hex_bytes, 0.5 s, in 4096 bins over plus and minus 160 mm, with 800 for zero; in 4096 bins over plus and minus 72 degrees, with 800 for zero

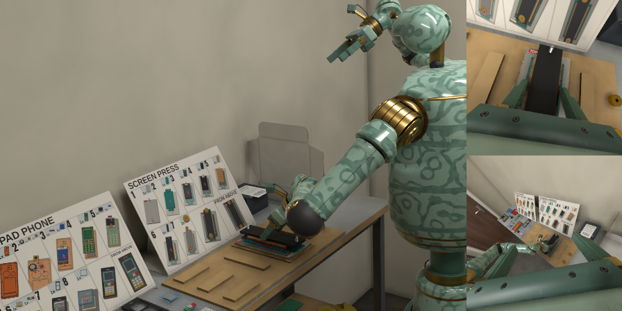R 292 298 1897, -80 56 -21, -14 17 98, 110. L 55 797 1765, -49 78 40, 64 0 77, 66. Base. Camera 1705, -2 29 96, 100 8 0

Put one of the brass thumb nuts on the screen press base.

8008008008008008000008F39876DB7408108DB673800800800
